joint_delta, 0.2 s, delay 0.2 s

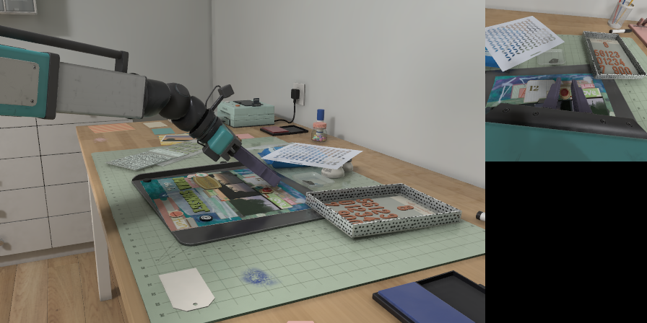R joints -74 79 151 -45 -46 -117, 406 744 42, 65 42 -64, 54 -84 0, 26. Torso joints 574. Camera 698 -136 336, -37 89 -27, 93 38 0

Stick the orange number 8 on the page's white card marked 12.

R560526527556543393508
